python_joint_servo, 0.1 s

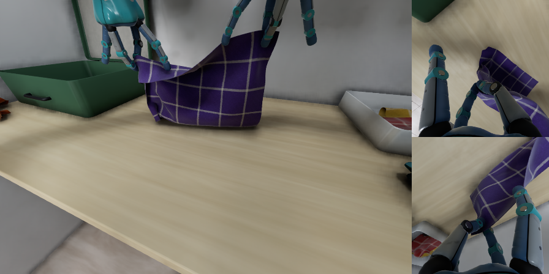R joints 113 42 -96 94 -77 70 -108, 505 -83 1009, 24 2 -97, 97 0 24, 0, tips 0 2 122, 75 0 122, 0 8 127, -83 0 119. L joints 103 55 -95 97 -85 69 53, 532 193 963, 23 0 -97, 96 -15 22, 0, tips 0 -1 122, 83 0 119, 0 -8 124, -75 0 122. Torso joints 404. Base. Head 4 34. Camera 166 6 1014, 83 6 -56, 7 -100 0
right.servo_j([1.980, 0.731, -1.678, 1.640, -1.352, 1.222, -1.877])
right.gripper.move(0.000)
right.move_thumb(0.000, 0.002, 0.122)
right.move_index(0.075, 0.000, 0.122)
right.move_middle(0.000, 0.008, 0.127)
right.move_ring(-0.083, 0.000, 0.119)
left.servo_j([1.791, 0.952, -1.662, 1.687, -1.478, 1.204, 0.931])
left.gripper.move(0.000)
left.move_thumb(0.000, -0.001, 0.122)
left.move_index(0.083, 0.000, 0.119)
left.move_middle(0.000, -0.008, 0.124)
left.move_ring(-0.075, 0.000, 0.122)
torso.move(0.404)
base.move(0.000, 0.000, 0.000)
head.move(0.070, 0.594)

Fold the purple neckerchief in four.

right.servo_j([1.960, 0.733, -1.689, 1.701, -1.362, 1.204, -1.829])
right.gripper.move(0.001)
right.move_thumb(0.000, 0.028, 0.099)
right.move_middle(0.000, -0.036, 0.084)
right.move_ring(-0.085, 0.000, 0.117)
left.servo_j([1.781, 0.957, -1.692, 1.732, -1.475, 1.178, 0.960])
left.move_thumb(0.000, -0.026, 0.100)
left.move_index(0.085, 0.000, 0.117)
left.move_middle(0.000, 0.031, 0.087)
